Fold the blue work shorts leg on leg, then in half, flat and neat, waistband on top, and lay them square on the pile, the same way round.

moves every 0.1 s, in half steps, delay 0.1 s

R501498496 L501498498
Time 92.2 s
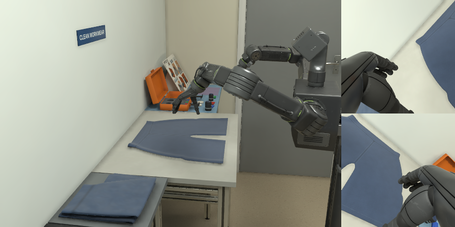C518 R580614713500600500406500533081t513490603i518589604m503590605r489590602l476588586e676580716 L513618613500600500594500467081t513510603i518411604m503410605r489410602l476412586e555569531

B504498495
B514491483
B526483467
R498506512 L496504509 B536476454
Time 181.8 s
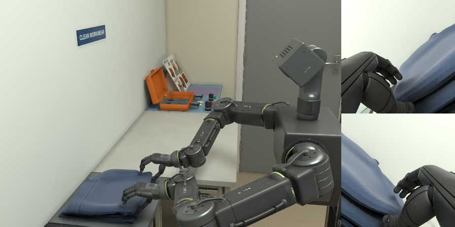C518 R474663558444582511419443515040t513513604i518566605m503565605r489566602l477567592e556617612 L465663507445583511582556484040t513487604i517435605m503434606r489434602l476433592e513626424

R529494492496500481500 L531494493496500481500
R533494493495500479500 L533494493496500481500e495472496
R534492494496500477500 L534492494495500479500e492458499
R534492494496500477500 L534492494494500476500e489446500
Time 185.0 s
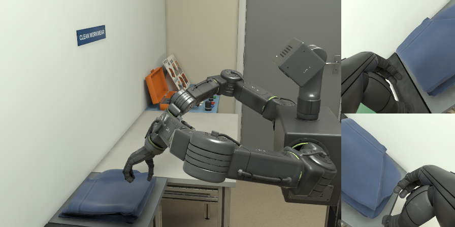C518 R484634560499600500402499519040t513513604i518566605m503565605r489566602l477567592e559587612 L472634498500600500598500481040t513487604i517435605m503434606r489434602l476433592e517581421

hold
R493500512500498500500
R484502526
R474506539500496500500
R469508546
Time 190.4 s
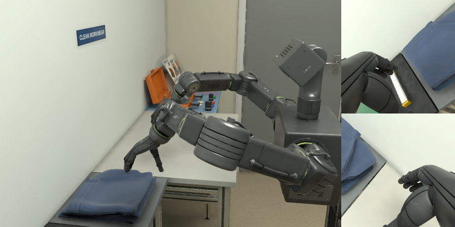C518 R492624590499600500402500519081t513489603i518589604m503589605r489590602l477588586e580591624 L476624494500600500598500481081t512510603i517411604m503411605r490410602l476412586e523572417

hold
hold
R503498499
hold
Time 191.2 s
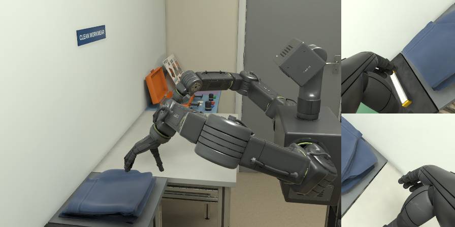C518 R492623590500600500402500519081t513489603i518589604m503589605r489590602l477588586e581591624 L476624494500600500598500481081t512510603i517411604m503411605r490410602l476412586e523572417

hold
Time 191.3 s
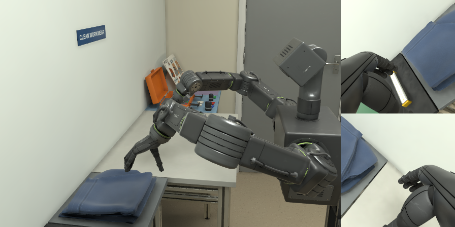C518 R492623590500600500402500519081t513489603i518589604m503589605r489590602l477588586e581591624 L476624494500600500598500481081t512510603i517411604m503411605r490410602l476412586e523572417

hold
hold
hold
hold
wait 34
done
